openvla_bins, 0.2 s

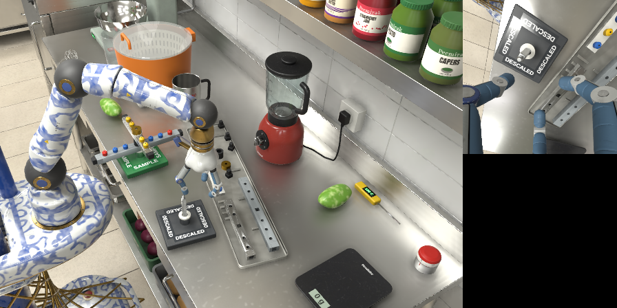R -83 91 1317, -5 76 65, 93 -20 31, 64, tips 0 -47 147, 32 19 147, -32 18 147. Base. Camera 1107, 2 -76 -65

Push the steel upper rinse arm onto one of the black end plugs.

139 128 127 127 167 163 96 128 134 128 126 127 128 130 127 128 128 128 128
